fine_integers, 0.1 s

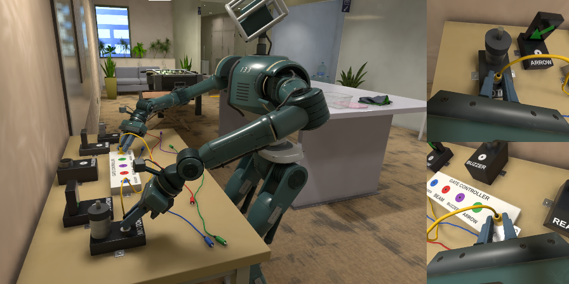R 576 -112 51, 53 47 -70, 66 -75 -1, 20. L 592 428 55, 70 -19 -69, -27 -96 0, 18. Base. Camera 606 1064 460, -32 -89 -32, -94 33 2
57624,-11221,5100,-24992,-9340,-10406,2031,59182,42754,5471,27739,-3801,11821,1849,0,0,0

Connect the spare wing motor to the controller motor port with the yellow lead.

57533,-11335,4947,-24991,-9325,-10399,2651,58929,42832,5321,27773,-3816,11786,2649,1,-2,-1
